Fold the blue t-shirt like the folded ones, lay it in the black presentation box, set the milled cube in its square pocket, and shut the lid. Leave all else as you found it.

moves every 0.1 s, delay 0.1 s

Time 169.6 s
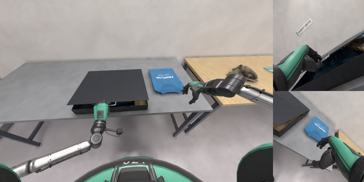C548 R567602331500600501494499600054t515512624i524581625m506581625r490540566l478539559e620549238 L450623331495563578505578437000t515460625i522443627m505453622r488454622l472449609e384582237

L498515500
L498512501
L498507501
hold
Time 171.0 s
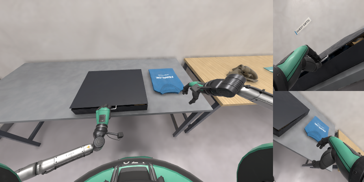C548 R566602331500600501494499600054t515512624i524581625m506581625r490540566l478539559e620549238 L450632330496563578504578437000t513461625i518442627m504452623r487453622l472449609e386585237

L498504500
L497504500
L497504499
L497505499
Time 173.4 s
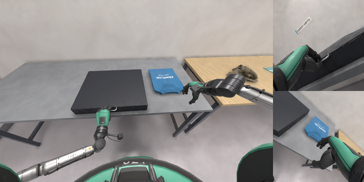C547 R567602331500600501494499600054t515512624i524581625m506581625r490540566l478539559e620549238 L450636330495562578505578438000t515460624i521440628m504451623r487451623l472449609e388586237

hold
hold
L501500500
L500499499500500500500t500473488i495523490
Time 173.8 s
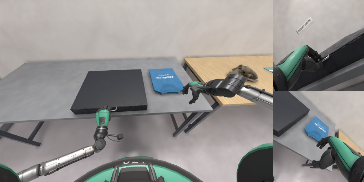C548 R567602331500600501494499600054t515512624i524581625m506581625r490540566l478539559e620549238 L449635330495561579506579439000t515461625i525441628m504452623r487452622l472449609e388586236

hold
hold
hold
hold
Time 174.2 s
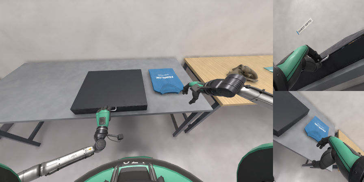C548 R566602331500600500494500600054t515512624i524581625m506581625r490540566l478539559e620549238 L450635330496560580506580440000t513461624i522443627m504452623r487452622l472449609e388586236

Lt505474489i499510496r502505498
Li499509496
Lt504475488
L499498500t501488495i500504498m500501499r500502499l500501500
Lt499502500i501499500m500501500r499500500
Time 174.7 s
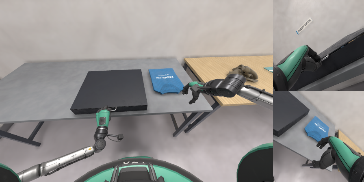C548 R566602331500600501494499600054t515512624i524581625m506581625r490540566l478539559e620549238 L449636330495561579505579439000t514459624i520451624m504451623r487452623l473447609e388586236

Lt499503500i501498500m500499500r500499500l500499500
Lt499503500i501497500m500498500r500498500l500498500
Lt499502499i500497500m500497500r500497500l500496500
Li500497500m500497500l499496500
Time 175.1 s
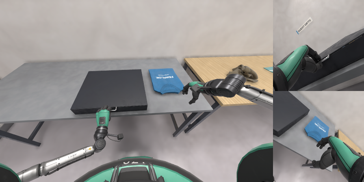C548 R567602331500600501494499600054t515512624i524581625m506581625r490540566l478539559e620549238 L449635330495561579506579439000t513464625i521448624m504450623r487450623l473446609e388586236

Lt501507500i500491501m500490501r500488499l499490500
Lt502508500i500490501m500490502r501490499
Lt502505500m500491502l500493500
Lt501501500r500495500l500496500
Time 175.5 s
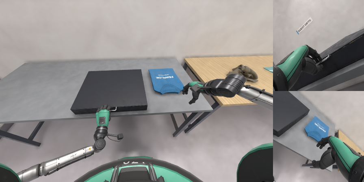C548 R566602331500600501494499600054t515512624i524581625m506581625r490540566l478539559e620549238 L449635330495561579506579439016t514470624i521439625m504440625r487440622l472437609e388586236

Lt500499500l500498500
hold
Lt500499500
hold
L500500500
hold
Lt500501500i500498500m500498500r500499500l500498500
L501501498497500501500
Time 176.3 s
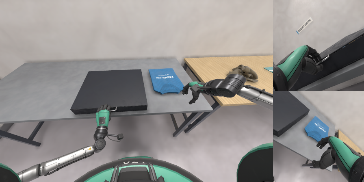C548 R567602331500600501494499600054t515512624i524581625m506581625r490540566l478539559e620549238 L449635330495561579506579439018t515470624i521437625m504437625r487436622l473434609e388586236

L502501496495501502500l500499500
L502500496
L501497496498500500500
L500496495
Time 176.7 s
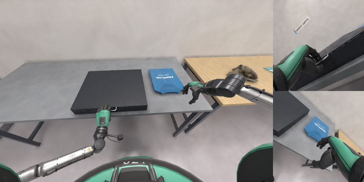C548 R567602331500600501494499600054t515512624i524581625m506581625r490540566l478539559e620549238 L450636328495564576504576436020t515471624i521435625m504435625r487435622l473433609e387586236

L499496495
L500496496
L500496496
L500496496
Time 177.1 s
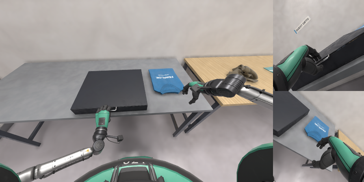C548 R567602331500600501494499600054t515512624i524581625m506581625r490540566l478539559e620549238 L450634327495565576504576435020t515471624i521435625m504435625r487435622l473433609e386585235

L501496495499501500500
L501495496
L500496496
L500497497
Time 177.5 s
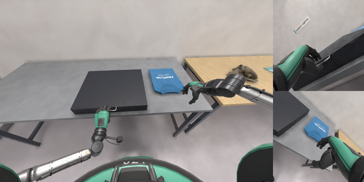C548 R567602331500600501494499600054t515512624i524581625m506581625r490540566l478539559e620549238 L450632325496566575504575434020t515471624i521435625m504435625r487435622l473433609e385583234

hold
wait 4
L500500501
hold
hold
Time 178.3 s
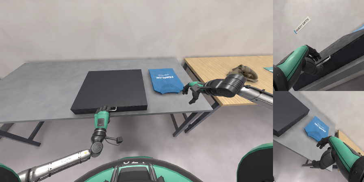C548 R567602331500600501494499600054t515512624i524581625m506581625r490540566l478539559e620549238 L450632324496566575504575434020t515471624i521435625m504435625r487435622l473433609e384583234

Lt500501500m500499500r500499500l500499500
Rt500494500i500506500m500506500 L499497496t500507500i500494500m500494500r500493500l500494500
Rt500488500i500512500m500512500 L499494492499500500500t500512500i500488500m500488500r501490500l500488500
Rt500484500i500516500m500516500 L498491489498499500500t500514500i500486500m500486500r501486499l500488500
Rt500483499i500516499m500517500 L497489488498499500500t500510500l500491500
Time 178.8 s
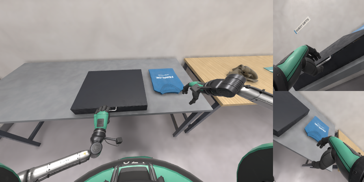C548 R567602331500600501494499600064t515507624i524587626m506587625r490540566l478539559e620549238 L450631323496566575504575434032t515476624i521430625m504430625r487429622l473427609e384582233

Rt500486499m500514500 L495489487498500500500l500495500
L494489486497500500500t500501500i499500500m499500500r499500500l500499500
Ri500504499 L492490485496500500500t500505500i500495500m500496500r500496500l500496500
L489490485496500500500t500510500i500490500m500490500r500490500l500493500
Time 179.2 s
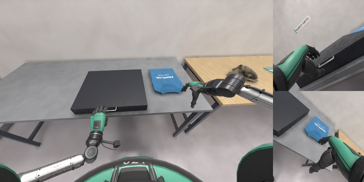C548 R566602331500600501494499600096t515488623i524603625m506605626r490540566l478539559e620549238 L448627317495569572504573431051t515486624i521420625m504420625r488420621l473418609e380578231

L487491485495500500500t500515500i500485500m500485500r500485500l500489498
Ri500501500 L485492485495500500500t500517500i500483500m500483500r500484500l500488496
L483492485495500500500t501517499i500487500m500483500r500483500l500489495
L482493485495500500500l500491496
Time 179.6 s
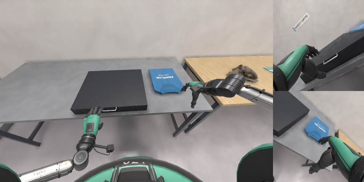C548 R567602331500600501494499600096t515488623i524606624m506606625r490540566l478539559e620549238 L443623311495574568504568427081t515501624i521405626m504405626r487405622l473406608e374569228

L481493486495500500500i500495499l499493496
L480495487495499499500
L481496489495499500500
L482497490496500500500
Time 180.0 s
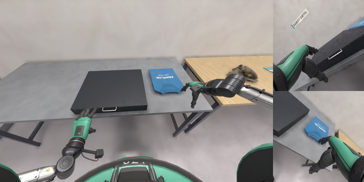C548 R567602331500600501494499600096t515488623i524606624m506606625r490540566l478539559e620549238 L435621305496578562505562422096t515512623i521396625m504394626r488394622l472397603e368556227

L483498491497500500500
L485499492497500500500
L491499496
hold
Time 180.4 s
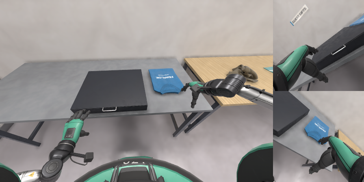C548 R567602331500600501494499600096t515488623i524606624m506606625r490540566l478539559e620549238 L427620301496581558505558419096t516512623i521396625m504394626r488394622l472396602e366545227

L500500500
hold
hold
hold
